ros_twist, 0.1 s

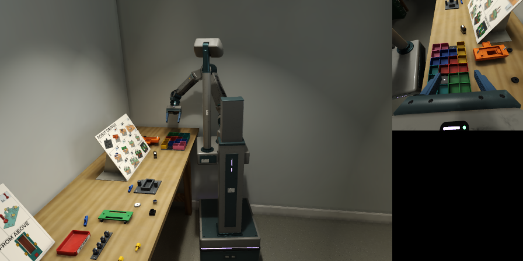R 186 399 144, -70 11 -71, 15 99 0, 80. Base. Camera -1685 216 771, 93 0 -35, -1 -100 -2

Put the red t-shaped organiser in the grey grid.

twist: {linear: {x: 0.004, y: 0.000, z: 0.003}, angular: {x: 0.00, y: 0.00, z: 0.00}}
gripper: {position: 0.080}
cmd_vel: {linear: {x: 0.000, y: 0.000}, angular: {z: 0.00}}
